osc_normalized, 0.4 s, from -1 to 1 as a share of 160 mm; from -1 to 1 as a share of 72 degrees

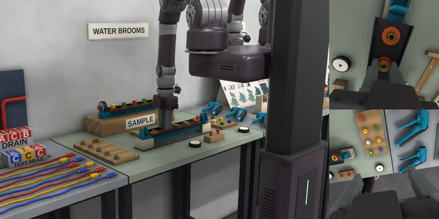R 377 -357 1076, 0 0 -100, 0 -100 0, 94. L 384 54 873, 1 -1 -100, 100 4 1, 25. Base. Camera -739 1107 1298, 71 -66 -23, -68 -73 0

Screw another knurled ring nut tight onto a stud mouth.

[0.000, 0.000, 0.000, 0.000, 0.000, 0.000, -1.00, 0.004, -0.003, 0.000, 0.005, 0.000, -0.582, 0.66, 0.000, 0.000, 0.000]
